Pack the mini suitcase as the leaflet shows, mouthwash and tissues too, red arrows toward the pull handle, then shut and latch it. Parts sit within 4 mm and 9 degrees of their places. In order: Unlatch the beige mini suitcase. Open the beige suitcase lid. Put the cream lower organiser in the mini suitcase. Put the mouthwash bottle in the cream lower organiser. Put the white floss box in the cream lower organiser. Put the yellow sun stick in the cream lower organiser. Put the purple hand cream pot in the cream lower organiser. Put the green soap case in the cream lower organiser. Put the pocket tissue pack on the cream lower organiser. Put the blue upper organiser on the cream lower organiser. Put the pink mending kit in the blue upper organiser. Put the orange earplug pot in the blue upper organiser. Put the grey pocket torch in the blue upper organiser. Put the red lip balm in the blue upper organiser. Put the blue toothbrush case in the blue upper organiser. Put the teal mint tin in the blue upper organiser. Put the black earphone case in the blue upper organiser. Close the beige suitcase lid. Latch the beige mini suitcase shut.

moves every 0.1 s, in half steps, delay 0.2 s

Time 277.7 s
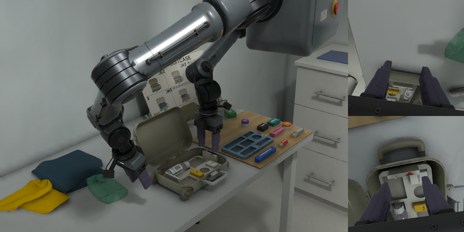C525 R526694617500600500571500430054e560593671 L467689552526593527428500569049e467576479

R564504616e587458566
R564506616500502500500e593460555
R563508614e594462545
R564508616e588460537
R564506616500502500500
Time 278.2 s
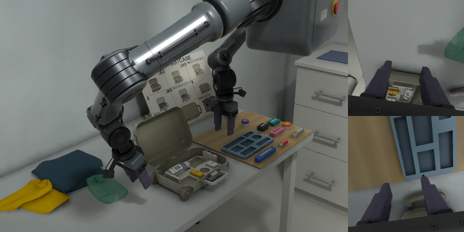C525 R544695650500600500570500429051e585583692 L467689552526593527428500569049e467576479

R564506616
R563508614
R563508612
R558510603500502500500e543476506
R545514586500502500497
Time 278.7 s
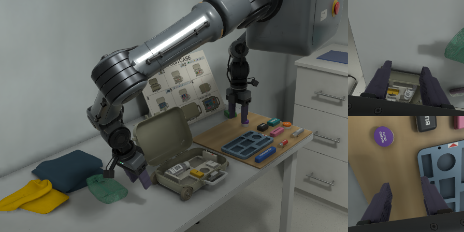C525 R562697682500600500570500428051e608573699 L467689552526593527428500569049e467576479

R526522555500500500497
R513530522500500500497
R505520505
R500506500502500500497
hold
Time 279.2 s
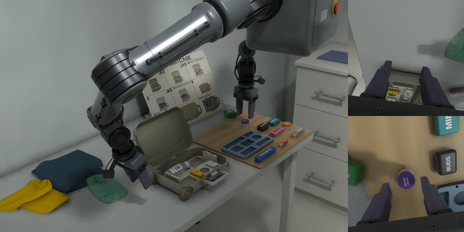C525 R570702698500600500569500428048e614571699 L467689552526593527428500569049e467576479

hold
hold
R500500500
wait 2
R500514500498500500500
R500528500
R500532498
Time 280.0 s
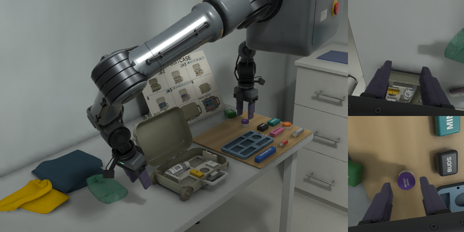C525 R570703698500600501569500428048e614572699 L467689552526593527428500569049e467576479

R500528500500502500477
R500518500
R500508500
hold
hold
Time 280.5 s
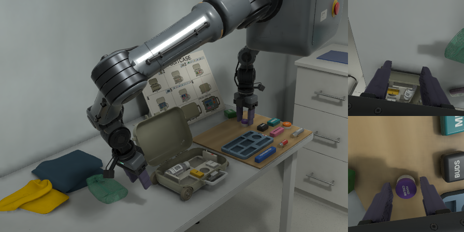C525 R570710698500600500569499427048e610577697 L467689552526593527428500569049e467576479

R500500500
hold
hold
R500500500500500500504
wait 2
R500482500
R500460498500496500500
R494442489500486500500
